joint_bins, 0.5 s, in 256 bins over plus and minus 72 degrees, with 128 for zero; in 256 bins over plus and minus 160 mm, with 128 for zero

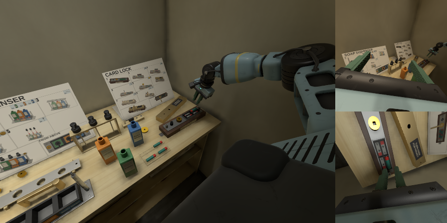R joints -38 116 38 73 -70 52 -90, 565 -569 128, 29 0 -96, 96 0 29, 19. L joints 43 51 18 133 -96 56 -9, 474 283 421, 76 -65 -7, -65 -75 -14, 110. Torso joints 424. Base. Head -38 40. Camera 172 -52 563, 61 -47 -64, -61 -79 0

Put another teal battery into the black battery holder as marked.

128 128 128 127 128 128 127 45 128 128 127 128 128 128 128 255 128 154 157 118 128 128
